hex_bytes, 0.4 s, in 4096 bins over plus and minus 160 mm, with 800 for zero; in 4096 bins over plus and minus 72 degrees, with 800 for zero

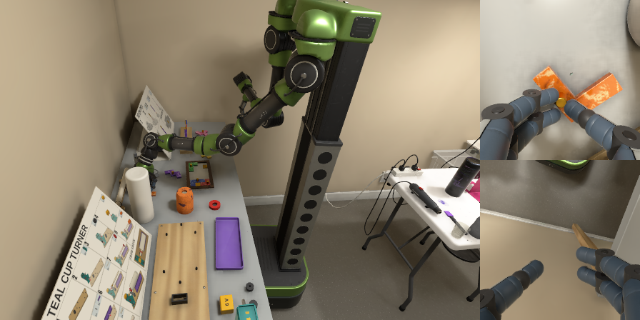R 112 757 1613, 0 100 0, -89 0 -46, 34, tips 0 -26 145, 12 25 146, -12 25 146. L -356 858 944, 0 100 0, -61 0 -80, 4, tips 0 13 145, 12 -10 147, -12 -6 146. Base. Camera 1726, 5 57 82, 100 -8 0

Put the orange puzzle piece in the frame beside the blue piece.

800800800800800800BA68008008008008008008008008007F37695D881F82F70EFFF800800800800800800800800800800800800
